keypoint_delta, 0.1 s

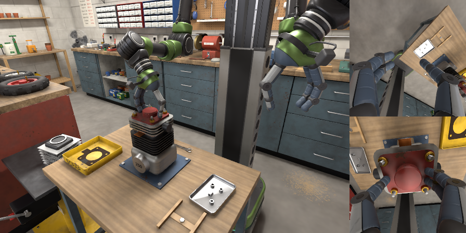R -102 303 679, -2 100 0, -79 -1 62, 72, tips 0 -47 145, 12 43 147, -12 42 146. L 248 182 424, 0 100 0, -100 0 2, 53, tips 0 35 146, 12 -36 146, -12 -36 147. Base. Camera 549, -2 44 90, 100 4 0

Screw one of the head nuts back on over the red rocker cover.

R499489500497499503504499497t500502500i500501500m500501500 L500500500t500500500i500500500m500499500 B500500500
